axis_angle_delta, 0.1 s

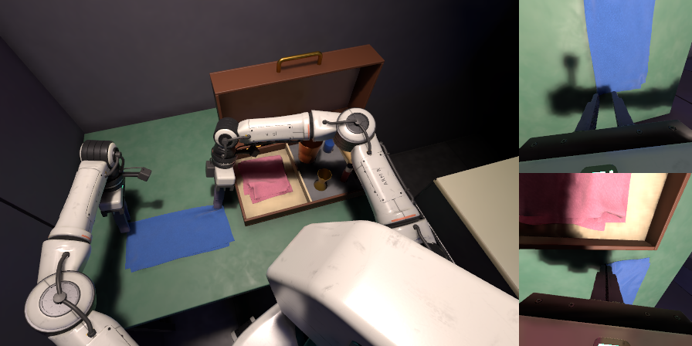R 488 2 843, -14 33 -93, -91 34 25, 2. L 574 257 867, -12 26 -96, -94 27 19, 30. Base. Camera 123 88 1584, 44 -29 -85, -56 -83 -1

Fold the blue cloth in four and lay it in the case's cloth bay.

right position: -0.1 0.0 0.0; rotation: 0.90 -0.43 -0.13 4.2; gripper: 0.0
left position: -1.6 -1.8 1.9; rotation: -0.06 -0.16 0.99 15.2
base: 0.0 0.0 0.0
